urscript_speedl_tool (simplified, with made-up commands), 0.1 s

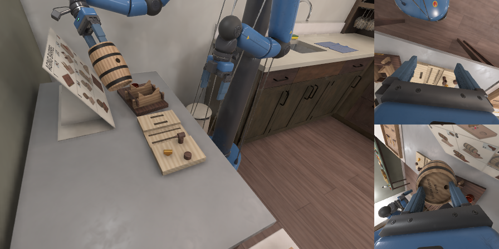R -306 252 739, 51 74 -45, -64 67 38, 60. L 130 356 663, -10 99 -7, 55 0 -84, 94. Base. Camera 515, 6 63 78, 100 -9 0

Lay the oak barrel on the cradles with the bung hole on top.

right: speedl(in_tool([0.000, 0.000, 0.000, 0.00, 0.00, 0.00]), a=5)
right: rq_move(0)
left: speedl(in_tool([0.000, 0.000, 0.000, 0.00, 0.00, 0.00]), a=5)
left: rq_move(0)
set_base([0.002, 0.004, 0.00])
